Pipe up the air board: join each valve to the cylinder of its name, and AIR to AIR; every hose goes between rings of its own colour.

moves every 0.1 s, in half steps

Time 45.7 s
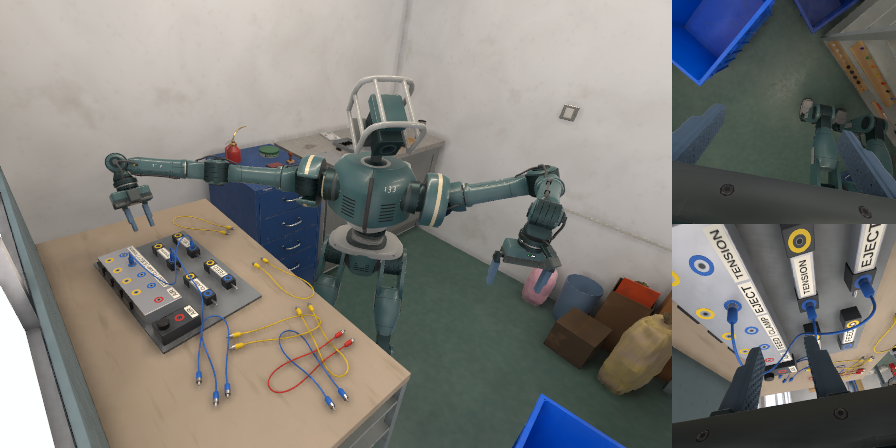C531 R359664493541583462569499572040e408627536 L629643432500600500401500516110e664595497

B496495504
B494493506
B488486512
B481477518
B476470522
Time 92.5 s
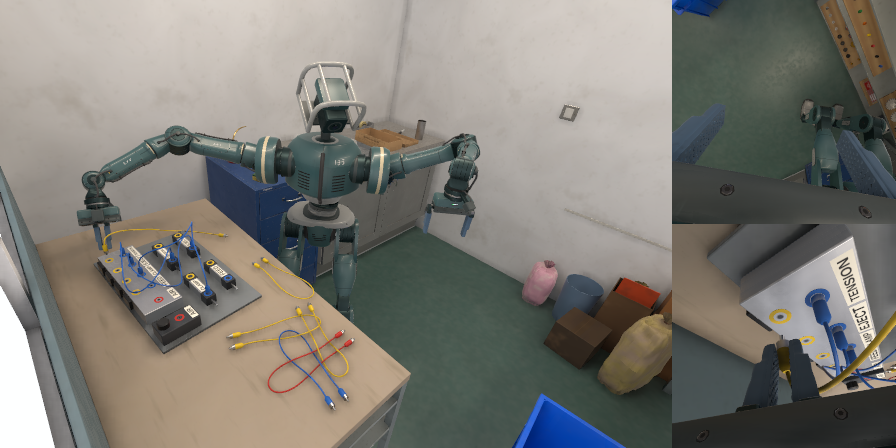C531 R332680481524583450589500545012e368612562 L599643490500600500400500503110e625595560

R500504500
hold
hold
R500510500
R502520502500500498500
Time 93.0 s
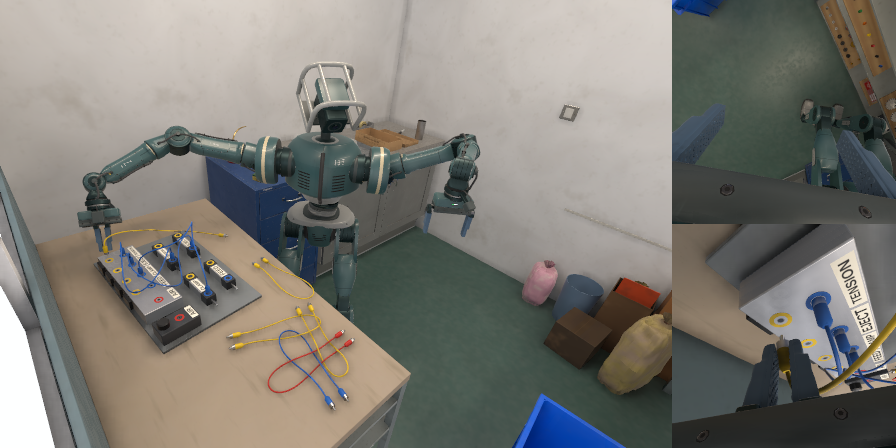C531 R333681481524583450590500544012e368612561 L599643490499600500400499503110e625595560

R500524502
R500522500
R500518500
R502518500
R500524498
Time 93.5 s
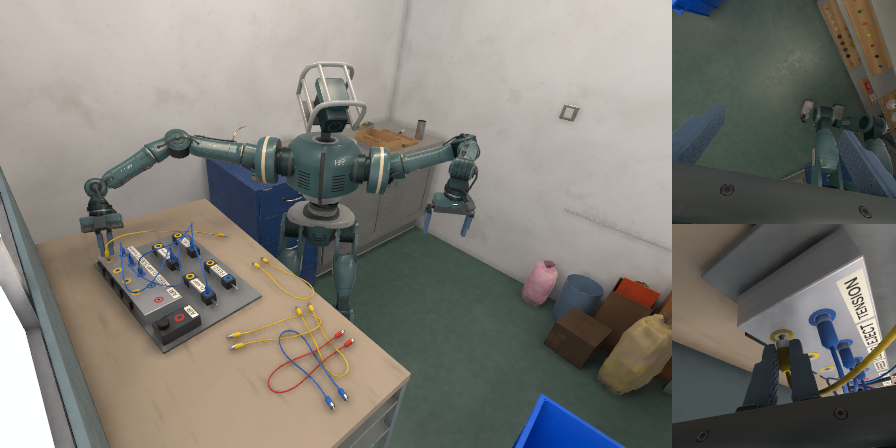C531 R333686482524583450590500544012e367615561 L599643490499600500400499503110e625595560

R500532500
R500542498
R500552498
R500548500
hold
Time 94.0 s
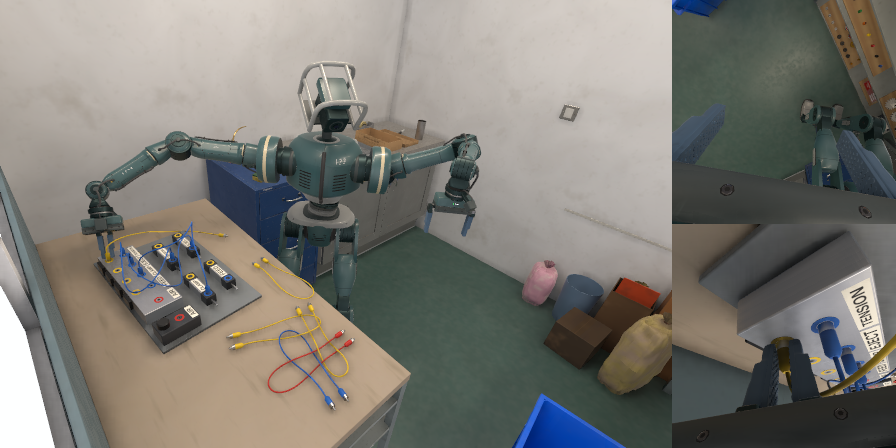C531 R333687482525582448590500544012e367617559 L600643491499600499400499503110e625595560

R500548500506500502500
hold
R502544500
R502532500
R502518500
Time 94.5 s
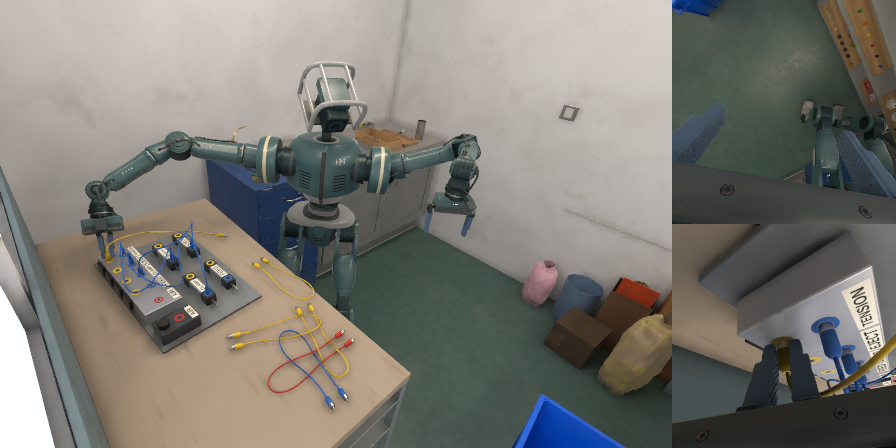C531 R333687482525582448590500544012e367617560 L599643491499600499400499503110e625595560

R502506500
R502498500
R502496500
hold
hold
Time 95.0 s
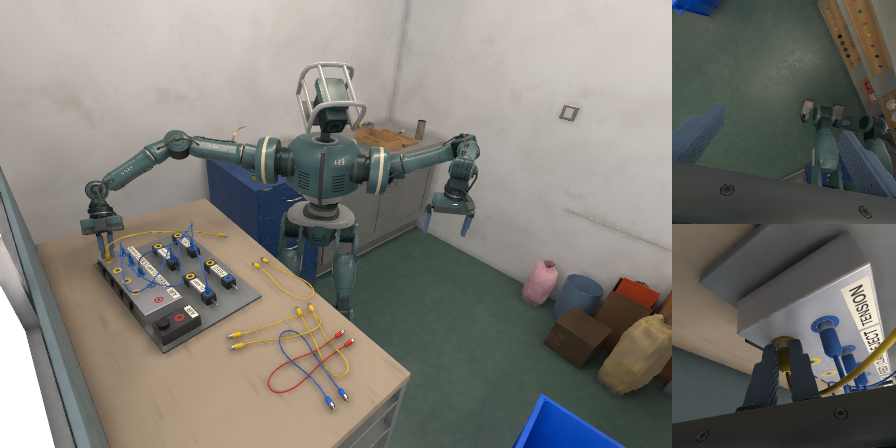C531 R333687481524583450590500544012e367615561 L599643490500600500400500503110e625595560

R502496500500500500512
hold
hold
hold
R498500500
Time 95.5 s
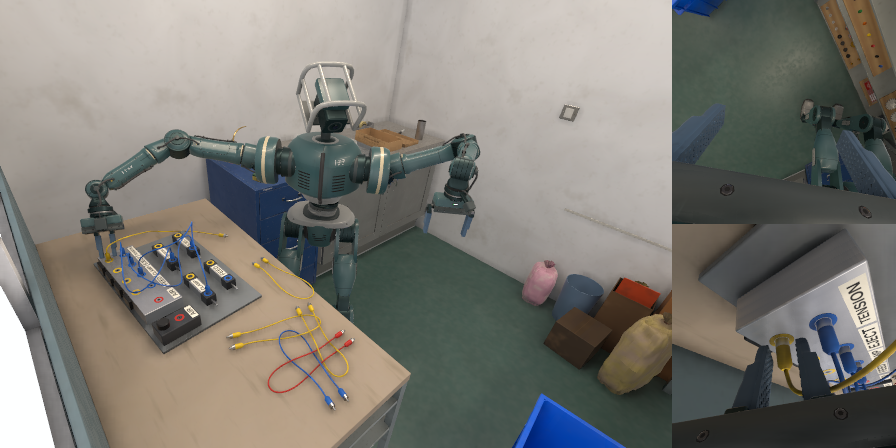C531 R333687481524583450590500544024e367615561 L599643490500600500400500503110e625595560

hold
R498494502
R497482508502502496500
R493466517504504494500
R492452523504506494500
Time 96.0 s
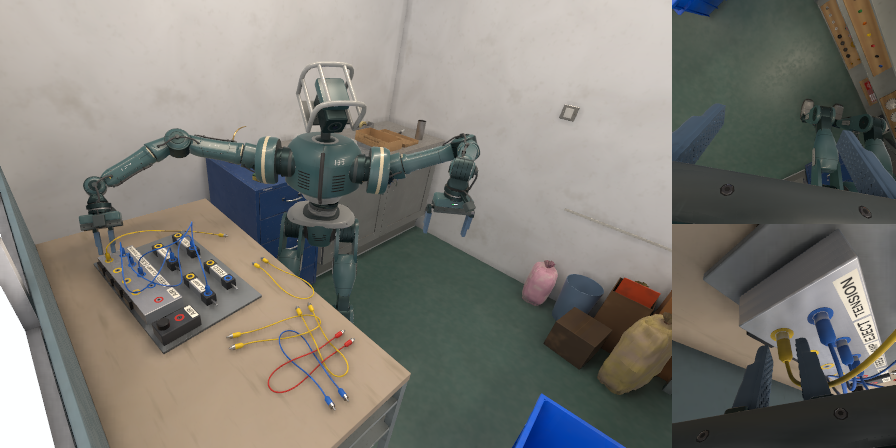C531 R332683483526583450591497542024e367614562 L599643490500600500400500503110e625595560

R494444527503510492500
R506446534509516483500
R523450542514526475516
R548456555523538464500
R569462565529548456500
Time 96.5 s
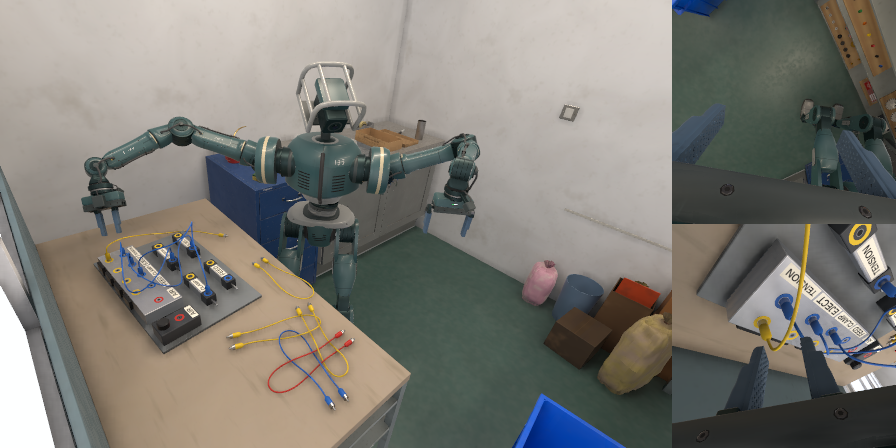C531 R336670492531583453595477523037e369604571 L599643490500600500400500503110e625595560

R580472574535556451500
R584480578538558449500
R586488578540558449500
R586496576542556449500
R586500574547556450500
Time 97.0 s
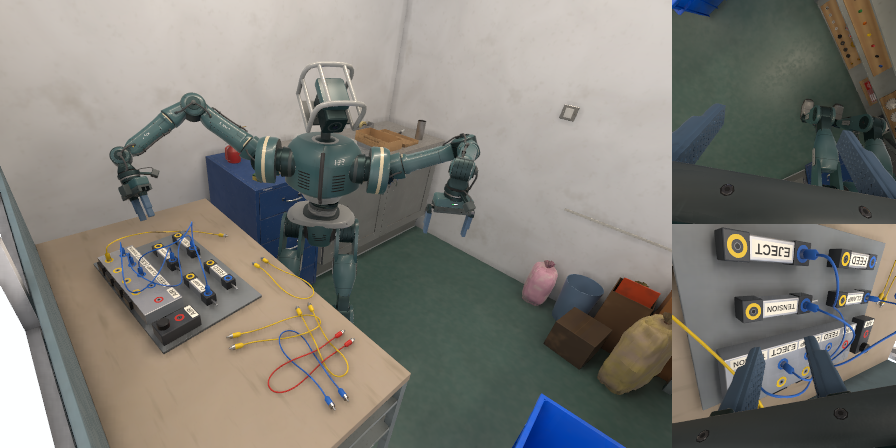C531 R358665512545580461572442464040e378585581 L599643490500600500400500503110e625595560

R586500574549556452500
R586500576551554456500
R586502576551552456500
R586518574553552458500e548454444
R583540572555550460500e543466397
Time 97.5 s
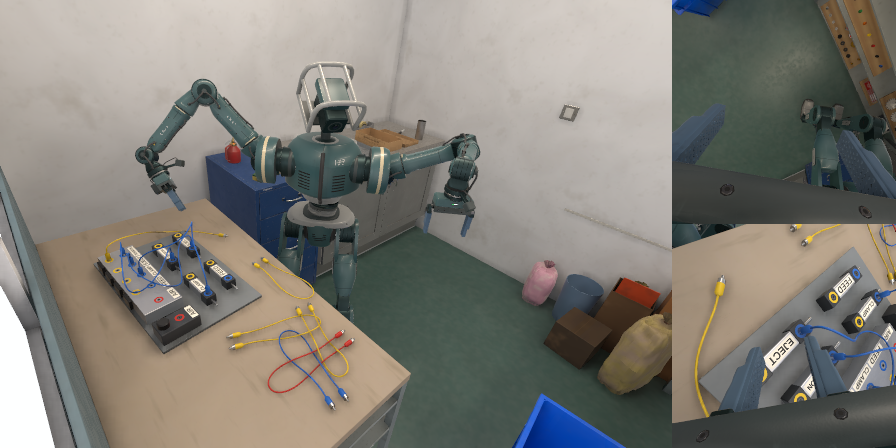C531 R380666531559574470518451415040e391571578 L599643490500600500400500503110e625595560

R577566567554546464500e521498376
R571586561550540468500e492534386
R560592550544534473500e473558402
R549586537536528477500e466568418
R536570519525520484500e471560438
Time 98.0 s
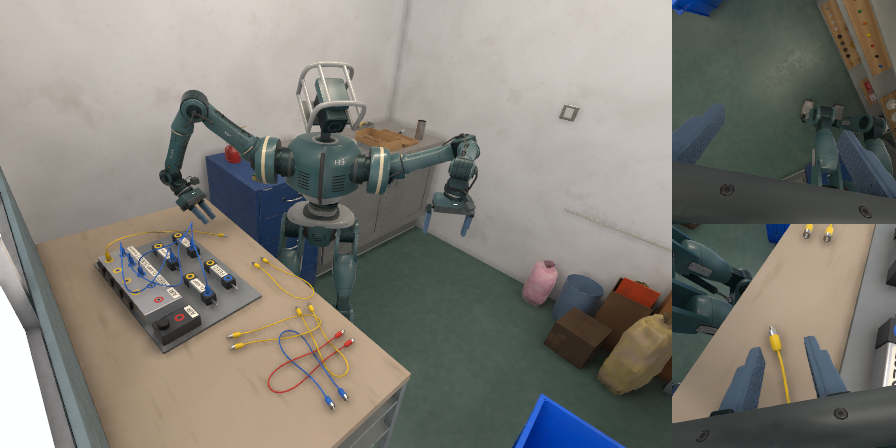C531 R397686546570568477476491403040e389579551 L599643490500600500400500503110e625595560

R525550508517512491500e485546453
R512526501e494524472
hold
hold
R500500500500500500500
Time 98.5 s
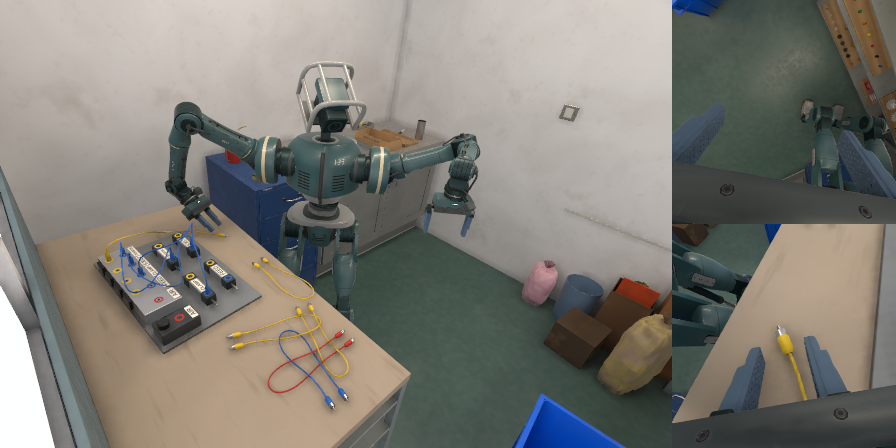C531 R400692547571567478471500404040e386586545 L599643490500600500400500503110e625595560

R502500498500500500490
R512508495
R524518492
R530524494500498500500
R528528494
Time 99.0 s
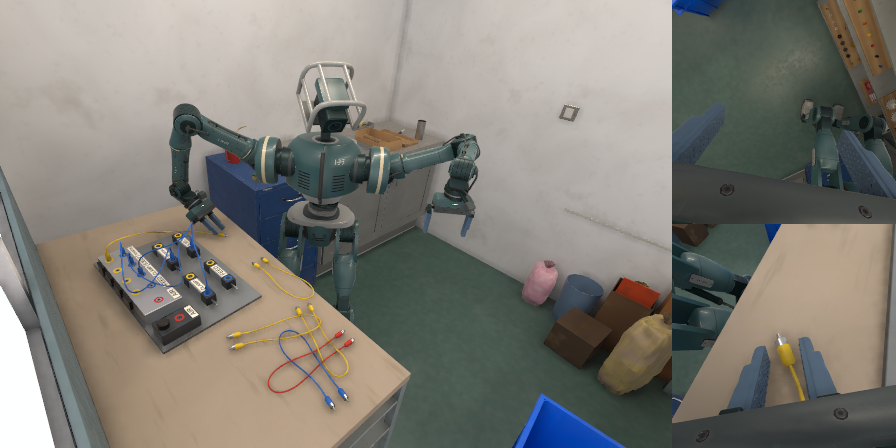C531 R405696545572567479472500404030e385587545 L599643490499600500400500503110e625595560

R518526495
R506524498
R500518500
R498512500
R498514500500500502470
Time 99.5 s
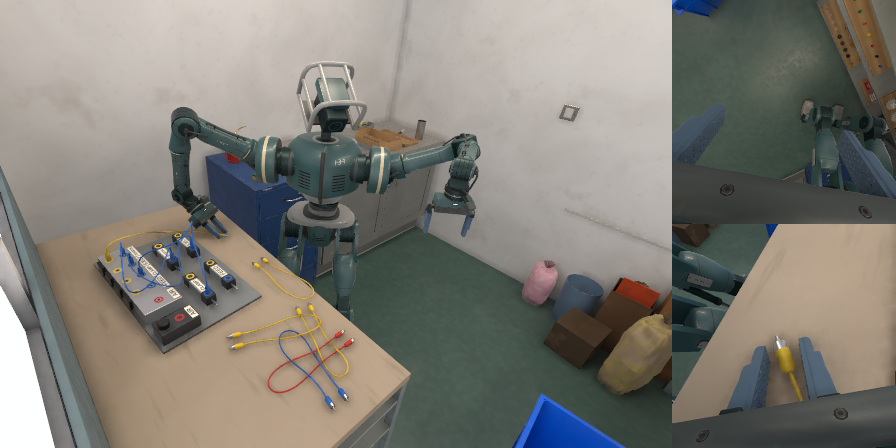C531 R407699545572566479472500404030e383590545 L599643490499600500400499503110e625595560

hold
hold
hold
hold
hold
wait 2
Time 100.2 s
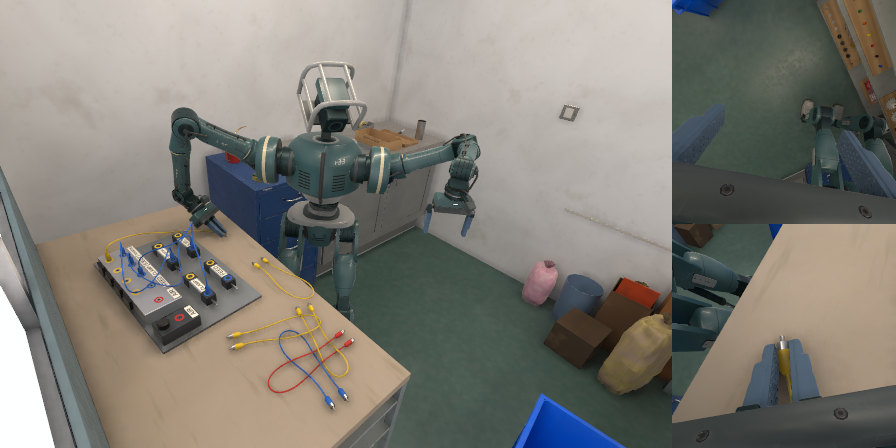C531 R407699546573565480473502404012e383591545 L599643490499600500400499503110e625595560

R495506488496502504510
R495500488496502506508
R493500492498500504500
R490500501
R492506503
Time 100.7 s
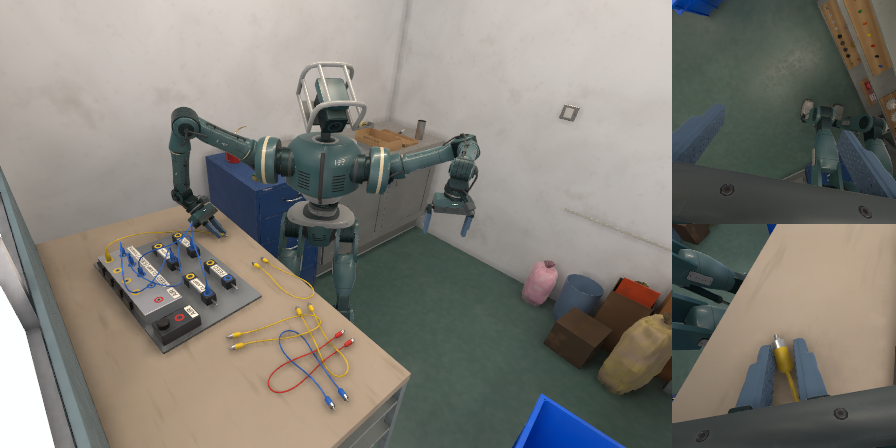C531 R406699545572567480472501404020e383590545 L599643490499600500400499503110e625595560

R496512500
R498512500500500502480
hold
hold
hold
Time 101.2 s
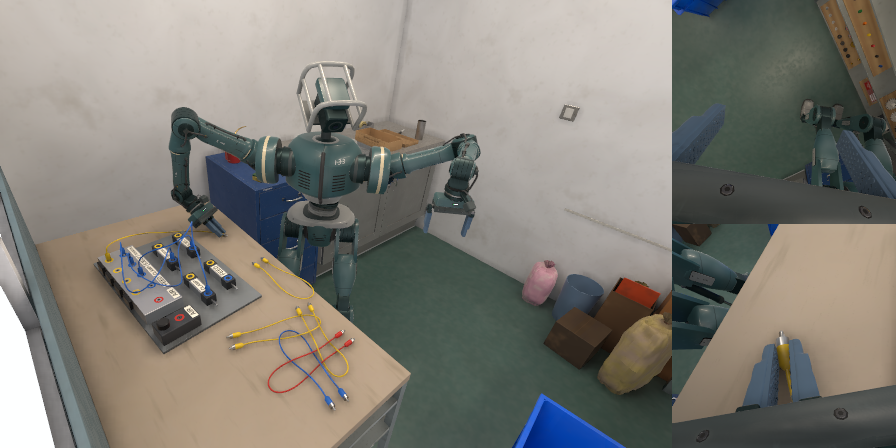C531 R406699546572566480472501404012e383590545 L599643490499600500400499503110e625595560

hold
hold
R496492494492498505500
R496468494486492507500
R491432491477484512500
R483410485467476516500
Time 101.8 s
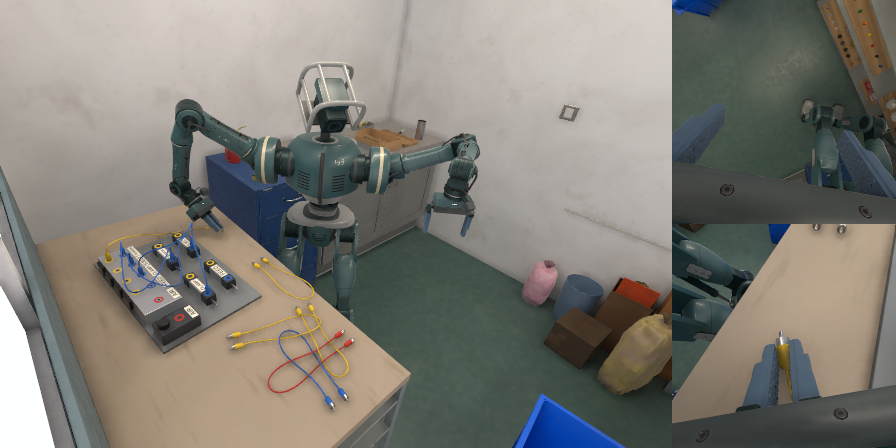C531 R404690544569568477480488403012e387584546 L599643490500600500400500503110e625595560

R474410478461470519500
R468420472459468521500e536434580
R462426469458468523500e516444635
R455428465452464528500e502464662
R449432460446458534500e498486642
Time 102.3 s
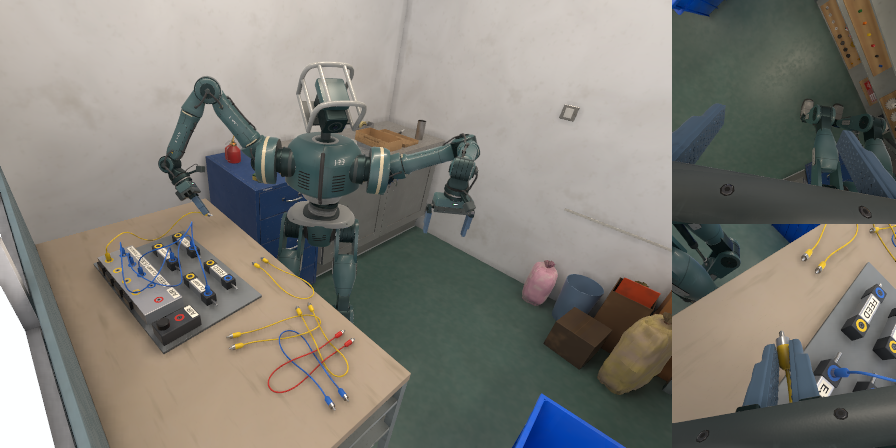C531 R394670536562573470517450415012e396567571 L599643490499600500400499503110e625595560

R446450454445454538500e493504601
R448468454445452540500
R448486454447452542500
R447498456449452544500
R445506454451452546500
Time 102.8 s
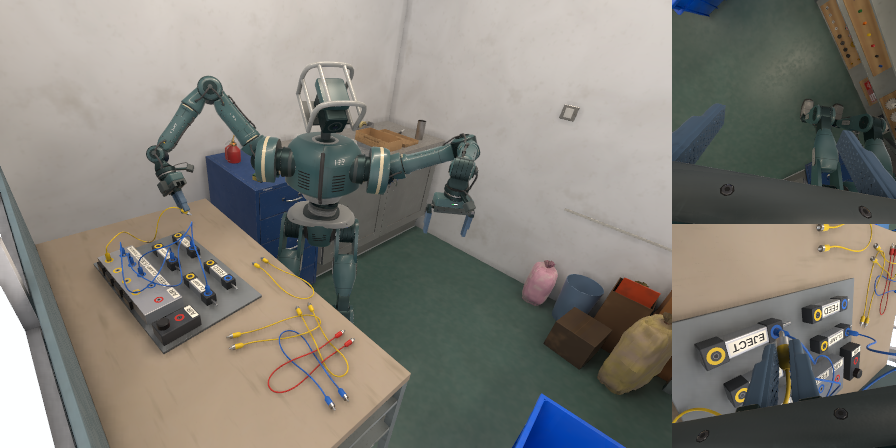C531 R380665525549576458567436463012e391572589 L599643490499600500400499503110e625595560

R446510454453452546500
R446516454455452547500
R447522456457452549500
R447526456458452551500
R449528456460454553500
